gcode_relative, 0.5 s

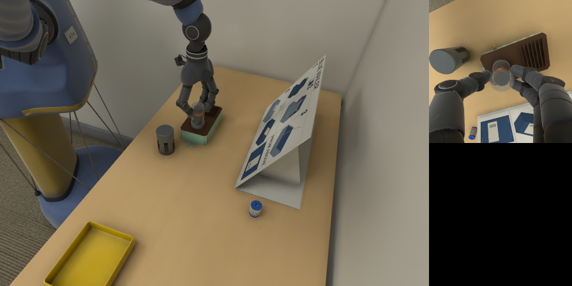R 582 -363 114, 0 0 -100, 77 64 0, 35, tips 0 -29 175, 15 28 177, -15 30 177. Base. Camera 524 -1115 686, 12 71 -69, 99 -12 5

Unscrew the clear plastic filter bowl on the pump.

G91 G1 X2.0 Y-1.0 Z0.5 A-0.2 B0.4 C51.6 S20.1
